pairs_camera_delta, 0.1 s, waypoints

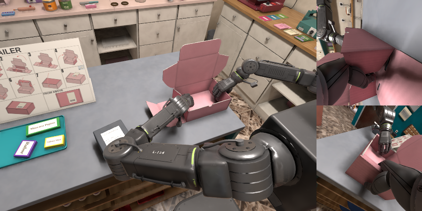R 323 -38 942, -7 67 74, -95 18 -25, 10, tips 13 35 102, 18 56 104, 3 58 105, -11 59 102, -23 59 92. L 116 -6 901, -29 0 96, -93 25 -29, 0, tips 13 -35 103, 18 -45 105, 3 -42 105, -11 -39 102, -23 -39 92. Base. Camera 685, 5 -66 -75

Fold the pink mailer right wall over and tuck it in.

R: position x=+0 y=-4 z=-3 rotation rx=-1.4 ry=-3.2 rz=+3.1 grip=-10 thumb thumb_x=+6 thumb_y=+33 thumb_z=-22 index index_x=-1 index_y=-17 index_z=-6 middle middle_x=+0 middle_y=-10 middle_z=-4 ring ring_x=+0 ring_y=-7 ring_z=-1 little little_x=+1 little_y=-4 little_z=+0 | L: position x=-4 y=+6 z=+9 rotation rx=+1.8 ry=-0.6 rz=+0.2 thumb thumb_x=+6 thumb_y=-37 thumb_z=-27 index index_x=-2 index_y=+23 index_z=-13 middle middle_x=+1 middle_y=+9 middle_z=-5 ring ring_x=+2 ring_y=+5 ring_z=-3 little little_x=+0 little_y=+0 little_z=+0 | base forward=+0 left=-1 turn_left=+0.0
